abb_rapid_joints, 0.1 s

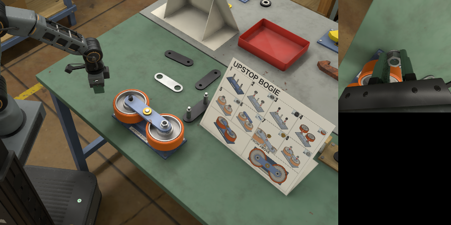R joints 65 13 121 0 46 11, 220 -338 114, 0 0 -100, 97 25 0, 23. Torso joints 505. Base. Camera -773 -741 1229, 63 8 -78, 13 -99 0
MoveAbsJ [64.7,12.8,120.7,0.0,46.4,10.9], vmax, fine, tool0;
g_MoveTo 23.2;
Set_torso [505.4];
Set_base [0.0,0.0,0.0];

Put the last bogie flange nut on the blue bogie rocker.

MoveAbsJ [68.7,16.2,111.7,0.1,52.0,11.1], vmax, fine, tool0;
g_MoveTo 11.3;
Set_base [-0.3,0.0,0.0];
